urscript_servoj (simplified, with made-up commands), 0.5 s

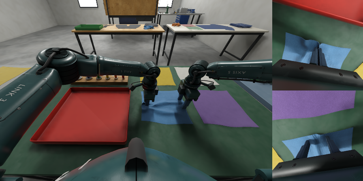R joints 109 49 -123 103 -81 70 -42, 455 -254 20, -1 0 -100, -100 0 1, 55. L joints 95 1 -106 77 -81 76 164, 457 -60 14, 0 0 -100, 100 0 0, 2. Torso joints 317. Base. Head 0 43. Camera 112 0 431, 73 0 -68, 0 -100 0
right: servoj([1.8978, 0.8631, -2.1479, 1.8005, -1.4176, 1.2150, -0.7291])
right: rq_move(128)
left: servoj([1.6564, 0.0158, -1.8518, 1.3444, -1.4188, 1.3216, 2.8701])
left: rq_move(250)
set_torso([0.317])
set_base([0.000, 0.000, 0.0000])
set_head([0.0014, 0.7506])

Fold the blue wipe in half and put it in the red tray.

right: servoj([1.8766, 0.8578, -2.1525, 1.7924, -1.4304, 1.1969, -0.7279])
left: servoj([1.6537, 0.0125, -1.8530, 1.3355, -1.4184, 1.3237, 2.8646])
left: rq_move(255)
set_base([0.000, 0.000, 0.0001])
